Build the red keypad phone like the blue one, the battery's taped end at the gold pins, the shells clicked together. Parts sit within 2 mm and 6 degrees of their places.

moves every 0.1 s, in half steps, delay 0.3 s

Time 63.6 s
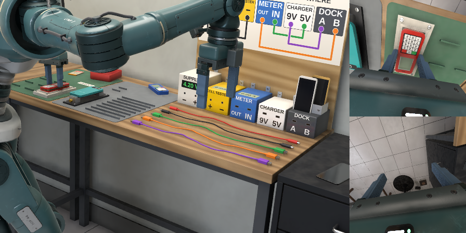C519 R530586531500600500559500580110e471549487 L396642736507600494419509557047e332548717

L502504499507500510500
L502506499506500508500
hold
hold
L500504500498500501500
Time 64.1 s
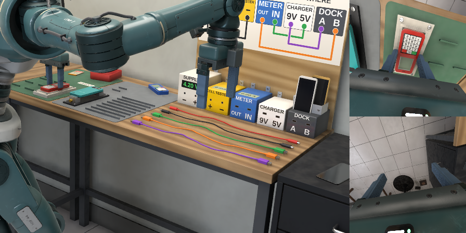C519 R530586531500600500559500580110e471549487 L396643736501600499418501557047e334548718

hold
hold
L499508498
L499512498
L499518498
L499524498
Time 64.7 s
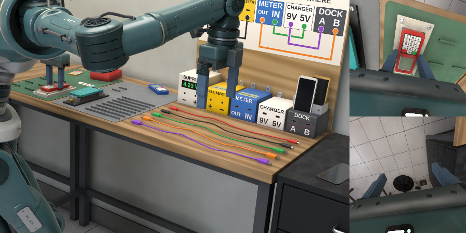C519 R530586531500600500559500580110e471549487 L396643736500600500418500558047e335548719

L499530498
L499532498
hold
L499530498
L499522498
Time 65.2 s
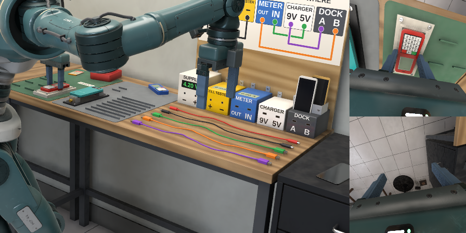C519 R530586531500600500559500580110e471549487 L396643736500600501418499557047e335548719

L499516498
L499508498
L499502498
L499498498
L499494498
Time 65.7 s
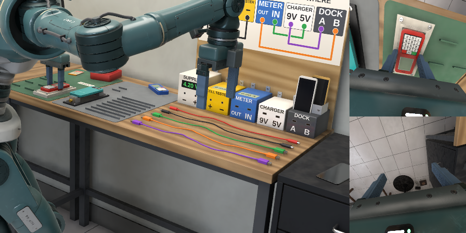C519 R530586531500600500559500580110e471549487 L396643736500600501418499558047e335548719

L500494500
L500496500
hold
L500498500
hold
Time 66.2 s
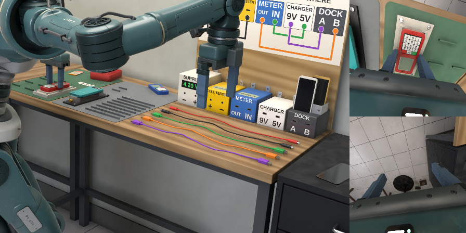C519 R530586531500600500559500580110e471549487 L396643736500600500418500558047e335548718

hold
L501504502
L501506502
L500506500
L500504500500500500511
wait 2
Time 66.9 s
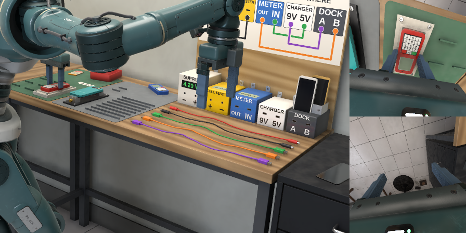C519 R530586532500600500559500580110e471549487 L396643736500600500418500558047e335548719

hold
L502498499
L502486499
L500472497500500500530
L497454490
L498440481
